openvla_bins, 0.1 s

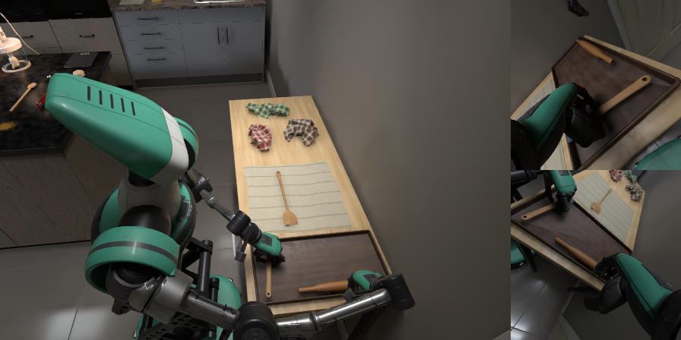R 293 374 878, 1 82 57, -11 -57 82, 52, tips 15 14 124, 21 81 126, 4 80 125, -12 81 122, -28 83 109. L 49 325 1074, -1 72 69, -100 -7 7, 9, tips 18 -29 107, 18 -62 108, 7 -45 63, -10 -42 56, -22 -41 51. Base. Camera 1863, 0 -71 -70

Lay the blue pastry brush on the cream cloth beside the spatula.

128 128 128 128 128 128 137 128 128 128 128 128 128 128 128 128 128 128 128 128 128 128 129 126 126 128 128 128 0 128 128 128 128 128 128 128 128 128 128 128 128 128 128 128 128 128 128
